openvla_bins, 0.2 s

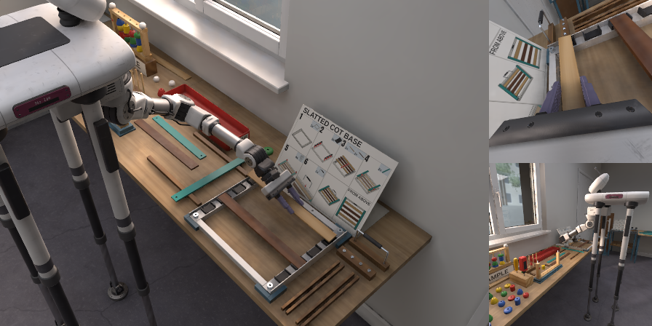R 177 152 1679, 62 78 -6, -74 56 -37, 37. Base. Camera 1310, 0 -73 -68

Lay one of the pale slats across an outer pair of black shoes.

130 132 129 127 129 127 64 128 128 128
